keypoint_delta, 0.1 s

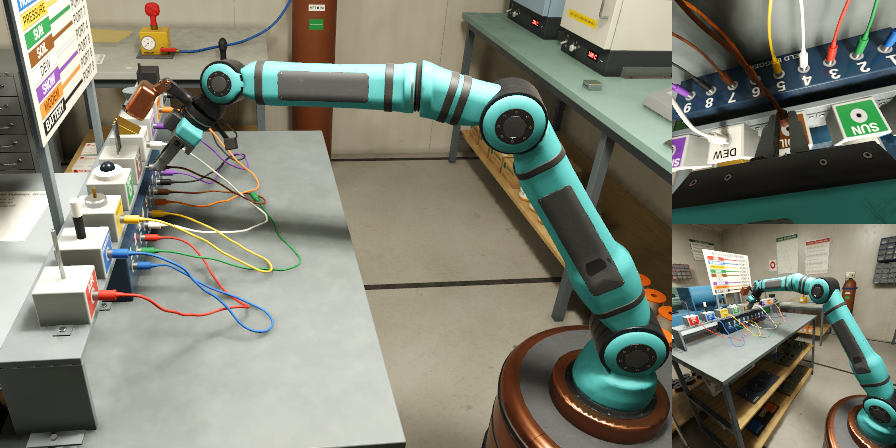R -341 548 1155, -64 77 -8, 12 0 -99, 13. Base. Camera 1521, 2 51 86, 100 -4 0

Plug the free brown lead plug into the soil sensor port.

R499499500502500486499500513 B500500500
